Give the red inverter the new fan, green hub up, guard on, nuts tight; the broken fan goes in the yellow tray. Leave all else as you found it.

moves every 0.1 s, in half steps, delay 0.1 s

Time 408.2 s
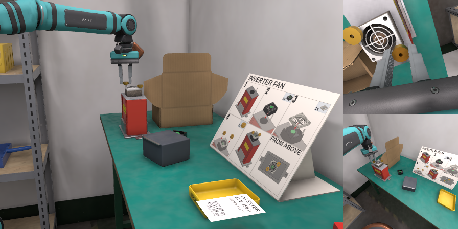C514 R453551582500600500400500491024

R493458517500502500500
R485478545500506500500
R475506573500510500500
R467540594500512500500
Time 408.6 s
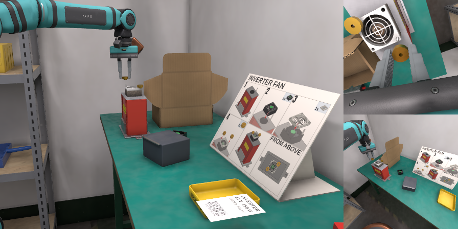C514 R451546585500600500400500492024

R463566602500514500500
R463588597500516500500
R464604587502516499500
R468616571502516499500
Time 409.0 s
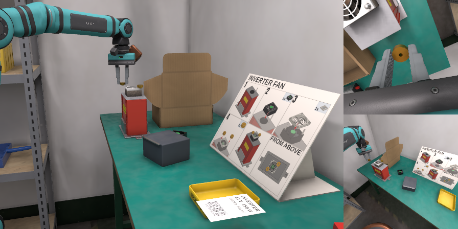C514 R446557601500600499400500500024

R472626557502516499500
R475632548500516500500
R477632541500514500500
R481628533500512500500
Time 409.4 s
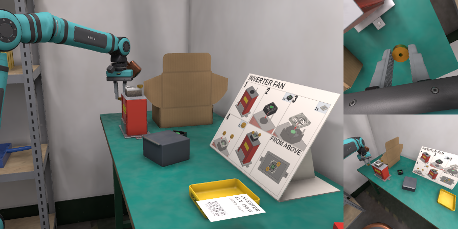C514 R442576610501600499400501509024

R485618526502510499500
R490598514
R495574506
R498552501
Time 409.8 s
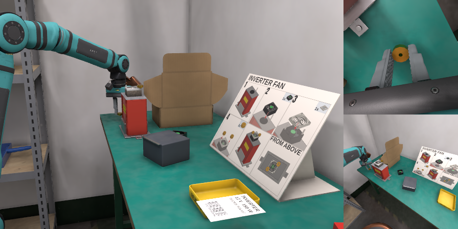C514 R440594614501600500401501514024

R499534498
hold
R499508498
hold
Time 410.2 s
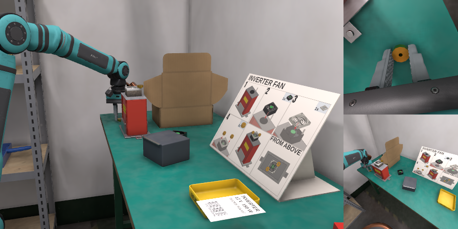C514 R440600615501600500401501514024

hold
hold
R499498498500500500516
hold
hold
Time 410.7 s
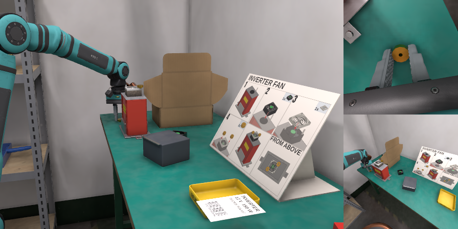C514 R440601615501600500401501514025

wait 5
R501496497
hold
hold
R499472498
R499446498500506500500
R501410497500532500500
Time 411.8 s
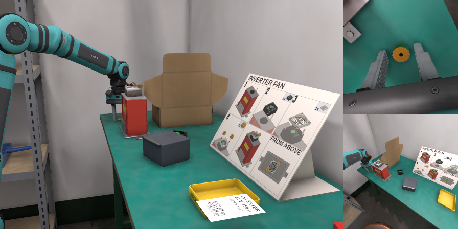C514 R440600615501600500401501514040

R501384496500564500500
R504370492500598500500
R505366490500620500500
R508368485500634500500
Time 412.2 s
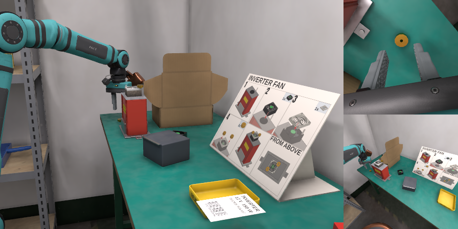C514 R440585614501600500408501539040

R512372479500638500500
R516378470500640500500
R520384462500640500500
R525392452500640500500
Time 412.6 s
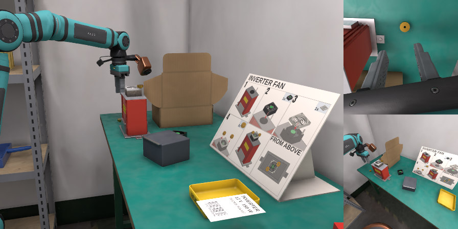C514 R442566612500600500456500590040

R531400444500640500500
R537410430500642500500
R541418418500642500500
R550430405500642500500
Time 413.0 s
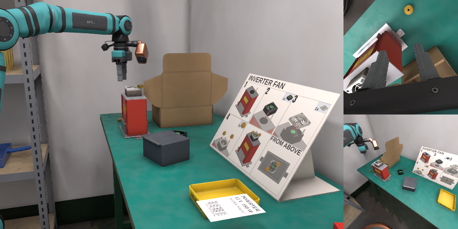C514 R446550604500600500529500596040

R556440397500640500503
R560452391498640501500
R561462393498640501500
R562484403498640501500
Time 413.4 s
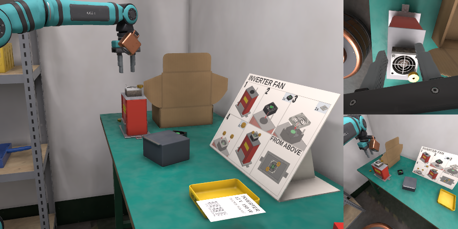C514 R454540589500600501587499549043

R562504416500634500500
R556530438500618500500
R548550458500596500495
R535560477500566500500
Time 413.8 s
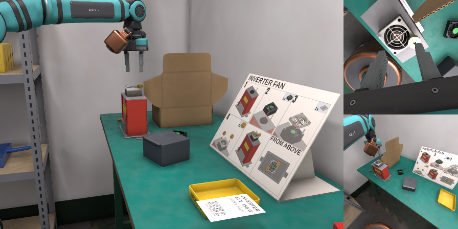C514 R464539576500600500598500480043

R521560487500540500500
R508554493
R503548495
R499534498
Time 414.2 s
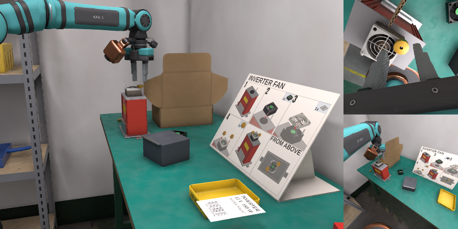C514 R468549573500600500588500452038

R499518498500500500497
hold
hold
hold
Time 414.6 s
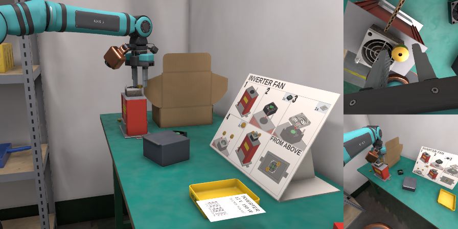C514 R469553573500600500587500451035

hold
R497498499
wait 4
R498498501
hold
hold
R497498499500500500477
hold
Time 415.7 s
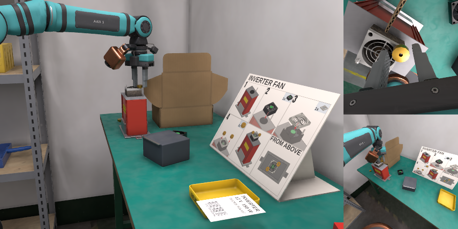C514 R468553573500600500587500451035

hold
hold
R497498499500480500500
R497498499500442500500
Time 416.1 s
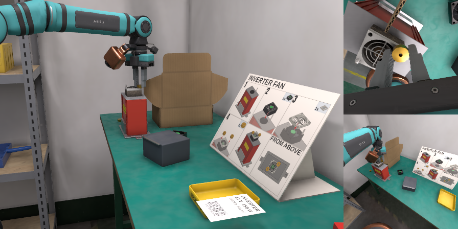C514 R468553573500600500587500451024

R497498499500404500500
R497498499500380500500
R497498499499370498500
R497498499499366498500
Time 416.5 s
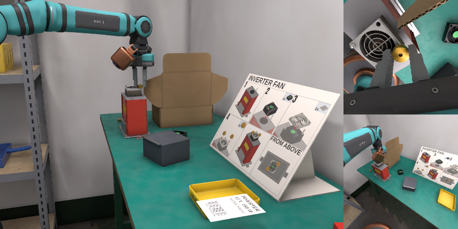C514 R468553573500600500600500496024

R497498499499364498500
R496498499499364498500
R496498499499364498500
R496498499499366498500
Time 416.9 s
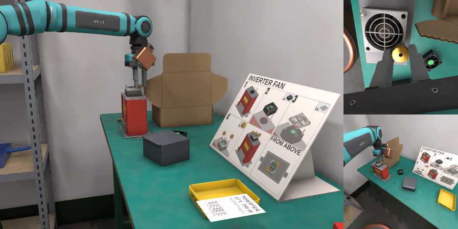C514 R469553573500600500578500563024

R496498499500366500500
R496498499500366500500
R496498499500364500500
R496498499500364500500
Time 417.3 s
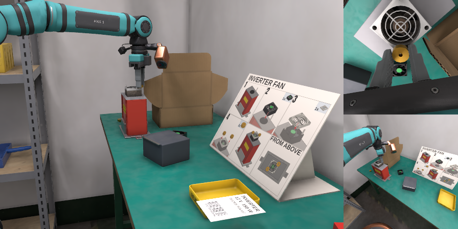C514 R469553573500600500518500598024

R496498499500386500500
R496498499500424500500
hold
hold
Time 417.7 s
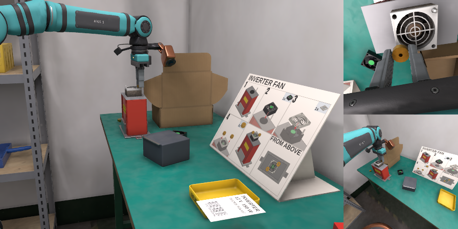C514 R469553573500600500463500593024

hold
hold
hold
R497498499
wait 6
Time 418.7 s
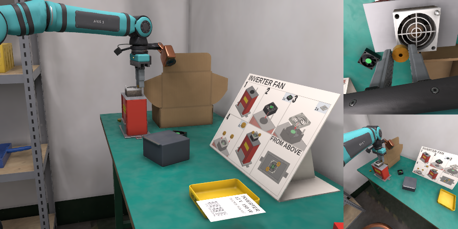C514 R469553573500600500459500591024

hold
R497498499500542500510
R496498499500584500500
R496498499500618500500
R497498499500632500500
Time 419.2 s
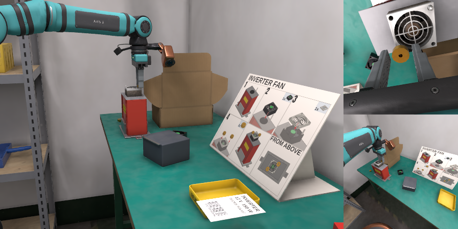C514 R468553573500600500482500598034

R497498499500638500500
R497498499500640500500
R497498499500640500500
R497498499500640500500
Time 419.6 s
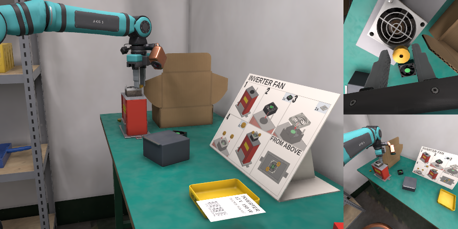C514 R468553573501600500552499585034

R499498498500640500500
R499498498501640502500
R499498498501640502500
R498498501501640502500
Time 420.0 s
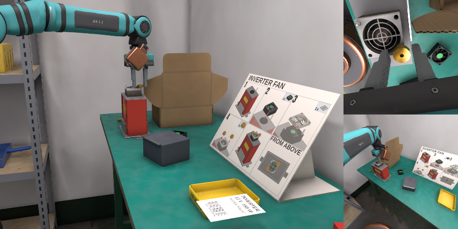C514 R468553573501600500596499527034

R498498501500640500500
R498498501500632500500
R499498498500598500500
hold
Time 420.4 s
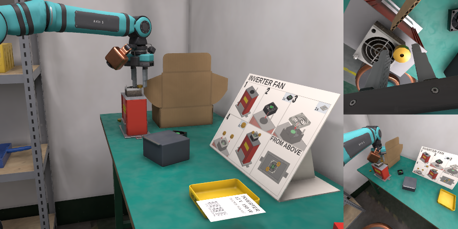C514 R468554573501600500590499456034

hold
hold
hold
hold
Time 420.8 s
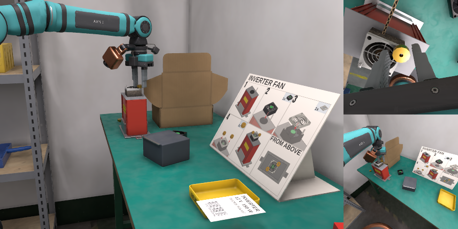C514 R468554573500600500581500442034

R497498499500500500485
hold
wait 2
R496498501500494500500
R496498501500458500495
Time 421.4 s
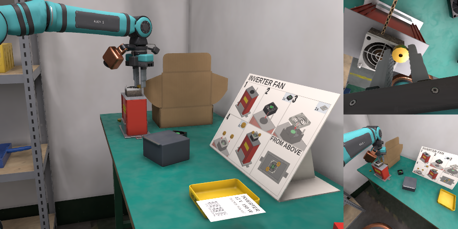C514 R468554573500600500581500441024

R496498501500418500500
R496498501500384500500
R496498499500368500500
R496498499500362500500
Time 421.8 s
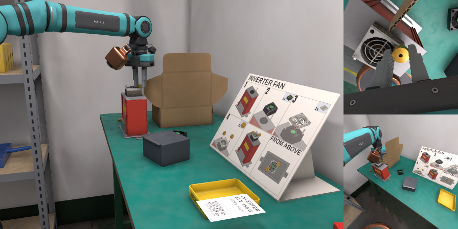C514 R468554573500600500595500470023

R496498499500360500500
R496498499500358500500
R496498499500358500500
R496498499500358500500
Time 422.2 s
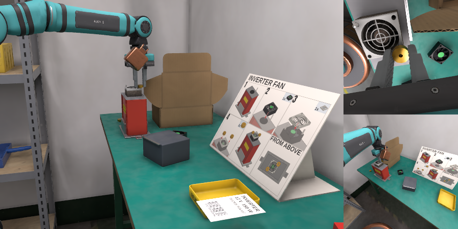C514 R468554573500600500591500541023

R496498499500358500500
R496498499498358501500
R496498499498358501500
R496498499500358500500
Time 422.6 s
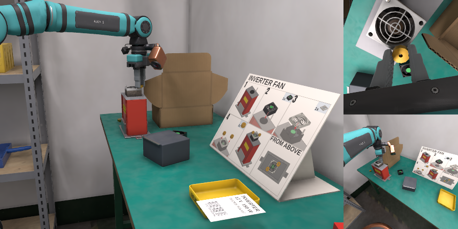C514 R468554573500600500538500592023

R496498499500366500500
R496498499500400500500
R496498499500440500500
hold
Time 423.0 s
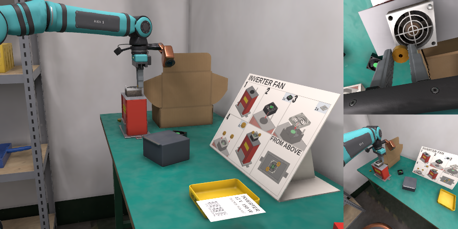C514 R468554573500600500469500595023

hold
hold
hold
R497498499500500500500
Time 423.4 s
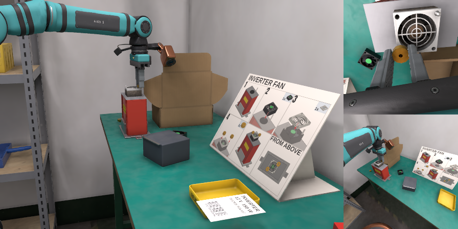C514 R468554573500600500459500591023

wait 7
R497498499500506500511
R497498499500542500500
R496498499500582500500
R497498499500616500500
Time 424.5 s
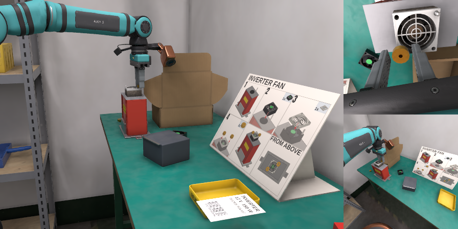C514 R468554573500600500463500593034

R497498499500632500500
R498498501500636500500
R498498501500638500500
R498498501500640500500
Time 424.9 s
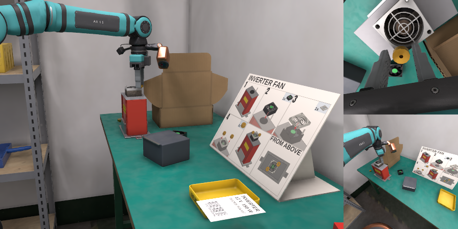C514 R468554573500600500526500597034

R499498498500640500500
R499498498500640500500
R499496498500640500500
R497496499500640500500
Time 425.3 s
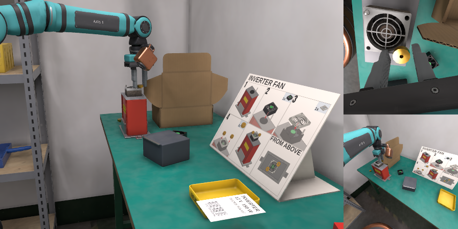C514 R468554573501600500585499553034

R497498499500640500500
R497498499500640500500
R499498498501632502500
R499498498501598502500
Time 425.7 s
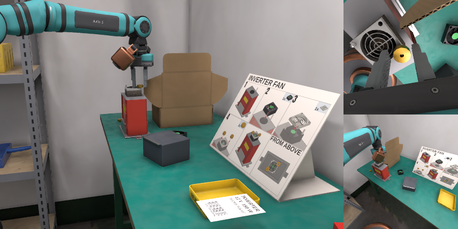C514 R468554573501600500598499481034

R499498498501558502500
hold
hold
hold
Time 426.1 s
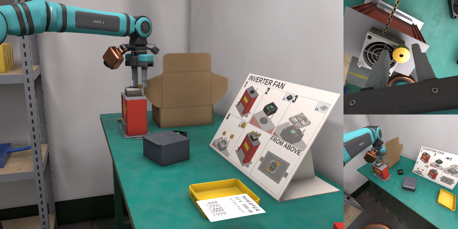C514 R468554573500600500582500442034

hold
R497496499500500500485
hold
hold
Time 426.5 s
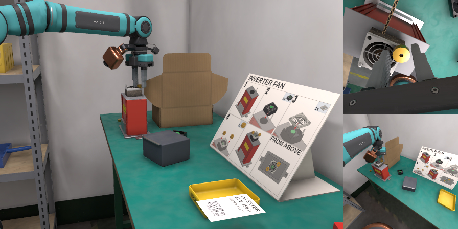C514 R468554573500600500581500442024

hold
R496496501500492500494
R496496501500458500500
R496496501500418500500
R496496501500384500500
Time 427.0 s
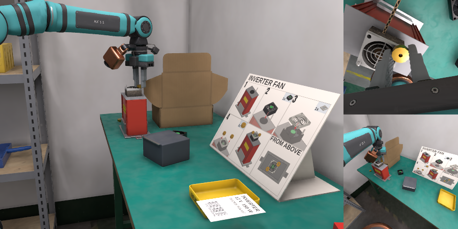C514 R468554573500600500586500450024

R496498501500368500500
R496498501500360500500
R496498501500360500500
R496498501500358500500
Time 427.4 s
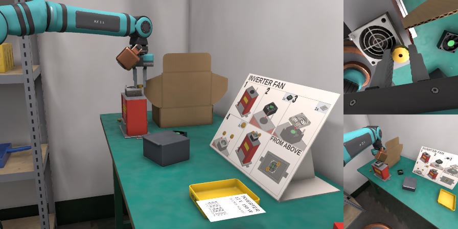C514 R468554573500600499599500515024

R496498501500358500500
R496498499500358500500
R496498499502358499500
R496498499500358500500
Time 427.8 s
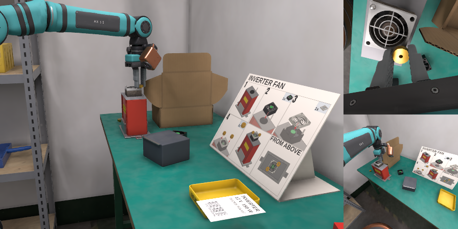C514 R468554573500600499562500579023

R497498499500358500500
R497498499500358500500
R497498499500366500500
R497498499500400500500
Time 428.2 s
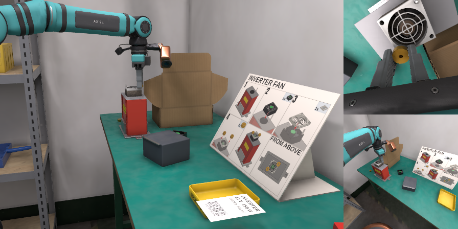C514 R468554573501600500491500600023

hold
hold
hold
hold
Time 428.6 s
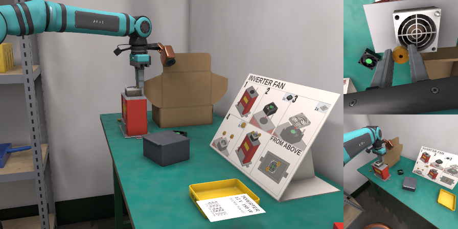C514 R468554573501600500459500591023

hold
R498498501500540500511
R498498501500582500500
R498498501500618500500
R498496501500634500500
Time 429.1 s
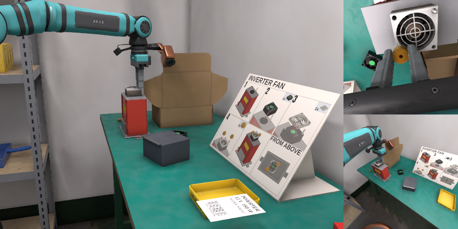C514 R468554573501600500473500596023

R497496499502640499500
R497496499502640499500
R497496499500640500500
R497498499501640502500
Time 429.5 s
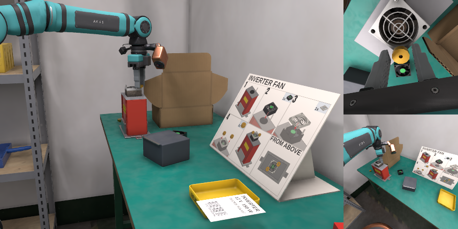C514 R468554573501600500543500590034

R498498501501640502500
R499498498500640500500
R499496498500640500500
R499498498500640500500
